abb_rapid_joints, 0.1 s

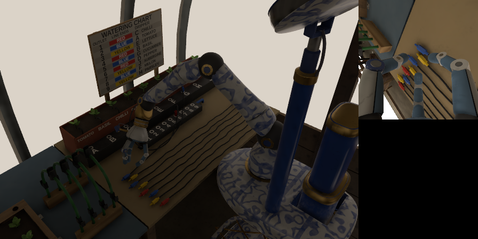R joints -12 44 14 92 40 49 81, 491 335 72, -18 59 -78, -1 -80 -60, 44, tips 0 -30 147, 26 15 147, -26 15 147. Torso joints 489. Base. Camera -322 887 1037, 55 -57 -62, -73 -68 -1
MoveAbsJ [-11.8,43.7,13.5,91.9,39.7,49.3,80.9], vmax, fine, tool0;
g_MoveTo 43.6;
Set_thumb [0.0,-29.6,147.0];
Set_index [26.0,14.7,146.8];
Set_middle [-25.7,15.2,147.0];
Set_torso [488.9];
Set_base [0.0,0.0,0.0];

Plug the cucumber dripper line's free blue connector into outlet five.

MoveAbsJ [-14.4,46.7,13.5,90.1,41.3,46.6,84.2], vmax, fine, tool0;
g_MoveTo 43.8;
Set_index [26.0,14.6,146.9];
Set_middle [-26.2,15.7,147.0];
Set_base [0.2,0.1,0.0];
